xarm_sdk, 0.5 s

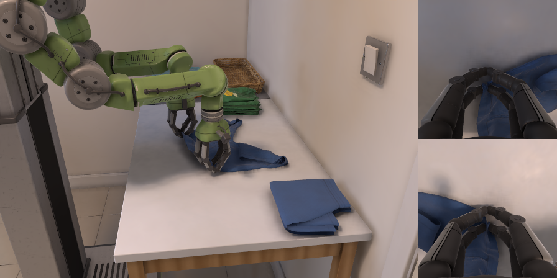R 423 -98 805, 1 1 -100, -94 -34 -1, 0, tips 19 -4 147, 18 5 147, -18 8 145, -18 -9 145. L 347 138 806, 1 -1 -100, 96 27 1, 0, tips 19 4 147, 18 -5 147, -18 -9 145, -18 7 145. Base. Camera 308 -971 1336, 11 89 -45, 99 -12 -1
right.set_servo_cartesian([422.7, -98.2, 805.4, -179.4, 0.2, -69.9])
right.set_gripper_position(0)
right.move_thumb(18.6, -4.2, 146.9)
right.move_index(18.4, 4.8, 147.4)
right.move_middle(-18.4, 7.8, 145.4)
right.move_ring(-18.4, -9.2, 145.0)
left.set_servo_cartesian([347.1, 137.7, 805.7, 179.7, 0.6, 105.7])
left.set_gripper_position(0)
left.move_thumb(18.5, 4.4, 146.6)
left.move_index(18.4, -4.7, 146.8)
left.move_middle(-18.4, -9.2, 145.2)
left.move_ring(-18.4, 7.4, 144.8)
base.move(0.0, 0.0, 0.0)

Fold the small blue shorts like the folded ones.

right.set_servo_cartesian([429.6, -97.2, 842.6, -177.5, 1.5, -71.6])
right.move_thumb(18.6, 26.1, 126.3)
right.move_index(18.4, -37.4, 114.1)
right.move_middle(-18.4, -30.0, 118.2)
right.move_ring(-18.4, 28.2, 119.6)
left.set_servo_cartesian([353.4, 140.6, 844.6, 177.5, 1.4, 106.7])
left.move_thumb(18.5, -25.5, 127.1)
left.move_index(18.4, 37.0, 115.1)
left.move_middle(-18.4, 28.4, 119.5)
left.move_ring(-18.4, -30.1, 119.2)
